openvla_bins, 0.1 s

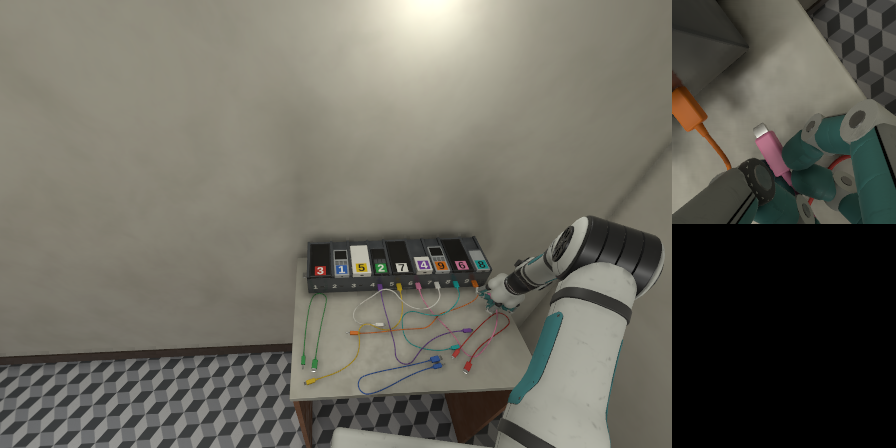R 516 251 1024, -1 48 88, 1 88 -48, 19, tips 0 28 99, 12 -4 132, 8 9 128, -9 10 128, -13 -4 132. Base. Camera 922, 0 -73 -69

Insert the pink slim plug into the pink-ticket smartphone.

125 122 120 132 128 129 7 128 128 129 128 128 128 128 128 128 128 128 128 128 128 128 128 128 128
